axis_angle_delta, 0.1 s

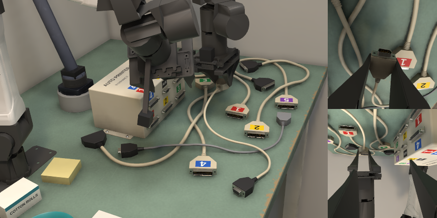R 327 -88 951, -11 75 -65, -95 -28 -16, 75. L 360 125 869, 5 -3 -100, 100 -6 5, 31. Camera 688 -764 1336, -43 76 -50, 89 46 -6

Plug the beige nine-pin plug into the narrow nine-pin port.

right position: 0.0 0.0 0.0; rotation: -0.39 0.55 -0.74 0.1
left position: -0.4 -1.2 0.0; rotation: -0.03 0.06 1.00 7.4; gripper: 2.1
